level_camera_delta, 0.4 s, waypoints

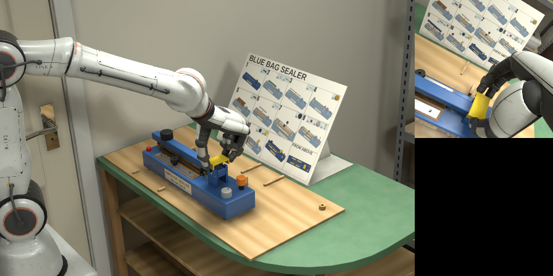R -16 812 1530, -11 98 14, 80 0 60, 51, tips 21 30 176, 34 102 178, 9 102 178, -14 61 79, -31 60 72. Base. Camera 960, -2 44 90, 100 5 0

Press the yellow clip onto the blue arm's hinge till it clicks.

R499502499500499499485t501514498i500493498m500492498r500500500l500500500 B500500500
